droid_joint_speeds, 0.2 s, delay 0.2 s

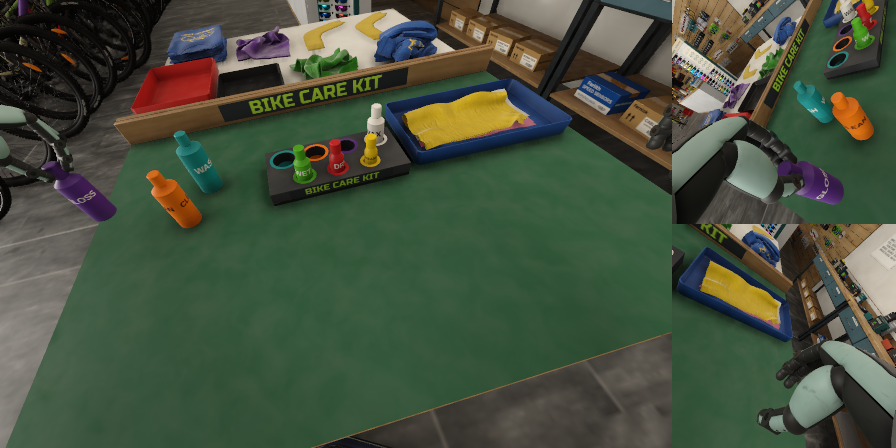R joints 134 91 -89 119 -124 92 -142, 555 -255 162, 0 0 -100, 99 -12 0, 36, tips 13 15 105, 18 64 106, 3 64 105. L joints 95 132 -69 109 137 -67 12, 459 489 150, 0 -1 -100, -99 15 0, 11, tips 13 -27 104, 18 -50 105, 3 -51 105. Torso joints 81. Base. Camera 271 21 358, 58 20 -79, 21 -97 -8

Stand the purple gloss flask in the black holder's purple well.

[0.01, 0.01, 0.00, 0.01, 0.00, 0.01, 0.00, 0.55, 0.000, 0.000, 0.000, 0.000, 0.000, 0.000, 0.000, 0.000, 0.000, -0.08, -0.67, 0.27, -0.56, -0.23, -0.22, 0.18, 1.00, 0.000, 0.000, 0.000, 0.000, 0.000, 0.000, 0.000, 0.000, 0.000, 0.000, 0.000, 0.000, 0.00]
